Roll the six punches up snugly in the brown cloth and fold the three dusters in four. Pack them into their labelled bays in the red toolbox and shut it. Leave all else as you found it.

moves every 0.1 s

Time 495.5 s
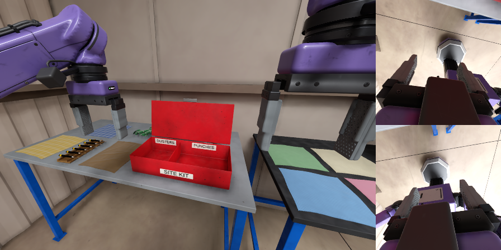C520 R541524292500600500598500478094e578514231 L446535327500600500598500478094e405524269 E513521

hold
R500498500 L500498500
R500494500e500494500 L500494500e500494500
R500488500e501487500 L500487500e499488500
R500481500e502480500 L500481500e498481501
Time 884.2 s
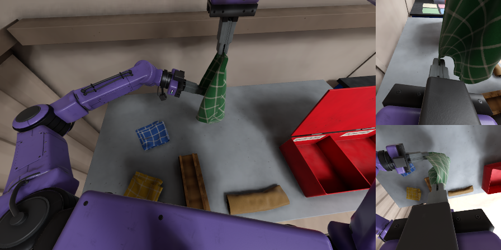C556 R522546343500600500600500507002e563512273 L513591356594534498494511401002e396578305 E509556

R508502500500495500500 L498500502501500506500
R511504500500492500500 L497499503501500508500
R516506501500488500500e518504502 L496500505501501511500e505488505
R519507502500486500500 L495499506501501514500e509485507
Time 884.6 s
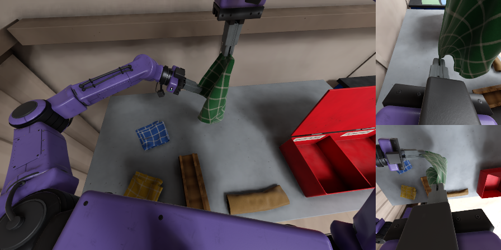C556 R527547343500600500598500519002e567513273 L512591357590544497492511401002e397574306 E509556

R522509502500484500500 L495498506501501516500
R522510503500483500500 L496497506501501517500
R522511502500483500500 L496497505501501517500
R521511503500483500500 L496496505502501517500
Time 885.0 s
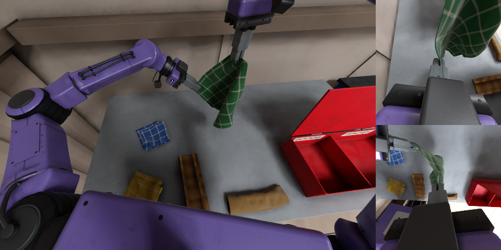C556 R534551344500600500592500539002e575515274 L510590359579562497488510401002e401566308 E509556

R521512503500483500500 L496495505502501517500
R521514504500482500500 L496494506502501517500
R520514504500482500500 L497493505501501518500
R520515504500482500500 L497493504501501518500
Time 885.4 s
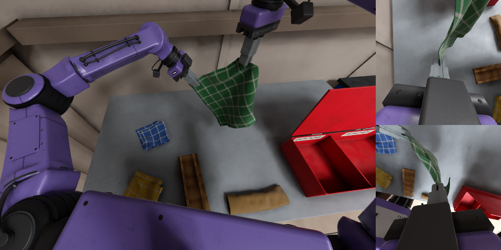C556 R542556345500600500581500559002e583518274 L509588361563577497485509402002e407558311 E509556

R519516504500483499500e519513505 L498492503501501517500
R518516504500483499500 L499492503501501517500
R517516505500483500500 L500491503502501517500
R516517506500483500500 L501490503502501517500e530481504
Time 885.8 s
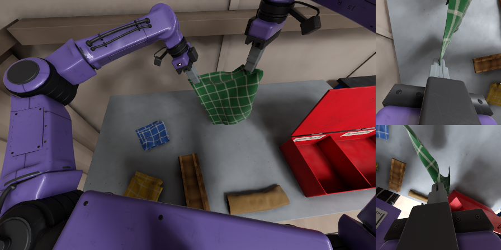C556 R549562347500600500566500575002e589523276 L508585362545589498482507402002e417549313 E509556

R516517506500483500500 L501490503502501517500
R515518505500482500500 L502490502501501517500
R515518506500482500500 L502490502501501517500
R515518506500483500500 L503490502501501517500
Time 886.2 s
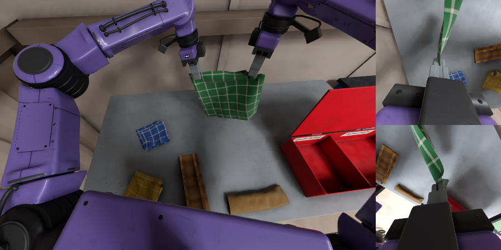C556 R553568349500600500549500587002e595528277 L509582363528596498480504402002e428543313 E509556

R514518506500483500500 L503490502502501517500
R513517506500484500500e511517505 L503490502502501516500
R511514505501486500500 L503491501501501514500
R509512504501489500500 L502493501501501511500
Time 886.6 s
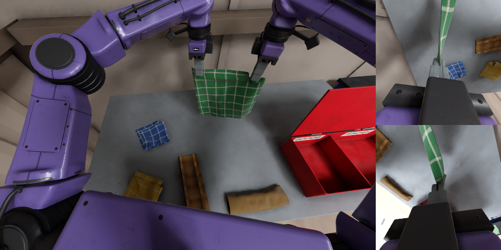C556 R558574351500600500531500595002e598534279 L510578364508600500478501403002e441538312 E509556

R506508503500492499500 L501494501501501508500
R503505502500495499500 L500496501501501505500
hold
R500501500 L499500500500500501500
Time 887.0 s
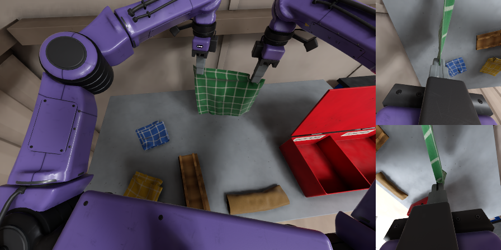C556 R560577352500600500523500597002e600535280 L511577364500600500477500403002e447536311 E509556

hold
hold
hold
hold
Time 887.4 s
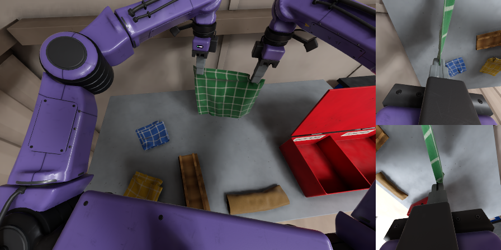C556 R560577352500600500523500597002e600536280 L511577364500600500477500403002e447536311 E509556

hold
hold
hold
hold
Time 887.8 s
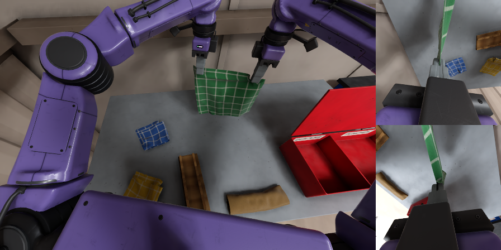C556 R560577352500600500523500597002e600536279 L511577364500600500477500403002e447536311 E509556

hold
hold
hold
hold
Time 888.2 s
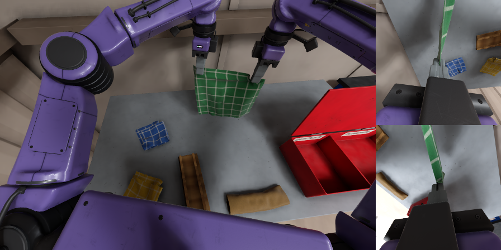C556 R560577352500600500523500597002e600535279 L511577364500600500477500403002e447536311 E509556

hold
hold
hold
hold
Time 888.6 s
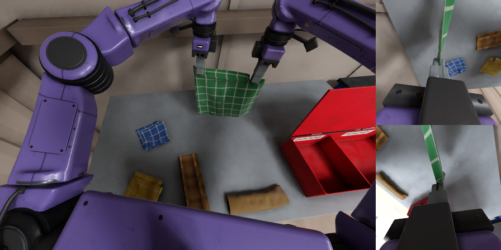C556 R560577352500600500523500597002e600535279 L511577364500600500477500403002e447536311 E509556

hold
hold
hold
hold
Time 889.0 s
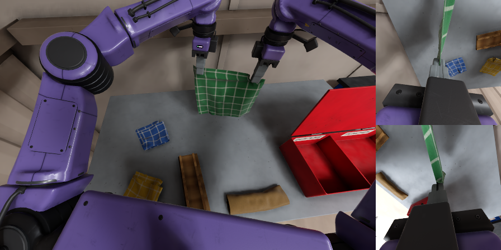C556 R560577352500600500523500597002e600535279 L511577364500600500477500403002e447536311 E509556

hold
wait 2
R501502500 L499501500
R500505500 L499502500
R500510499 L499505500
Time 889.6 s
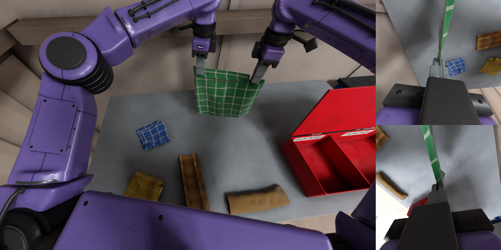C556 R560578352500600500523500597002e600536280 L511577364500600500477500403002e447537311 E509556

R500515499 L500507499
R500521498 L499511498
R500525497 L499513497
R500528496e510514500 L499516496e491507504
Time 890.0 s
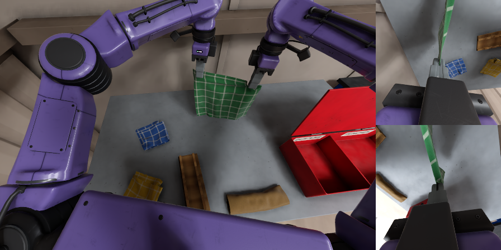C556 R560584352500600500524500597002e602538280 L510581363500600500477500403002e446537311 E509556

R499530494 L499518495
R498530493 L498520493
R498530491 L498521490
R497527486 L496521486
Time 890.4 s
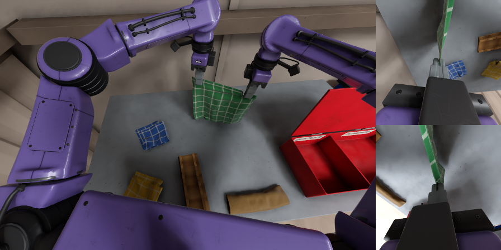C556 R559595350500600500523500597002e605543279 L510588361500600500477500403002e442540313 E509556

R496524482 L495520482
R495520478 L494519478
R495518476 L493518476e480502500
R495516475 L493517474e481503500
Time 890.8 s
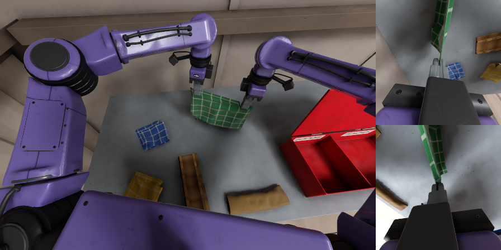C556 R557603342500600501523499597002e609545276 L508596354500600501477501403002e435540313 E509556

R495516476 L493517474
R495516476e511508492 L493517475
R495517476 L493517475
R495517476 L494517475
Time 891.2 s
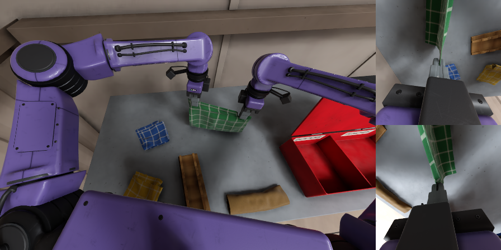C556 R555609334500600501523499597002e613547273 L506602345500600501477501403002e429541312 E509556

R495516476 L494517475
R495516476 L493517475
R495516476 L493517475e488504499
R495516476 L493517474e489505500
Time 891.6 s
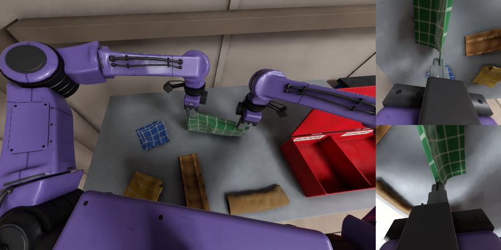C556 R553615325500600501523499597002e616548271 L504608336500600501477501403002e424541312 E509556

R495516476 L494517475
R495515477 L493517475
R495516477e507509495 L493517475
R495515477e505508496 L494517475
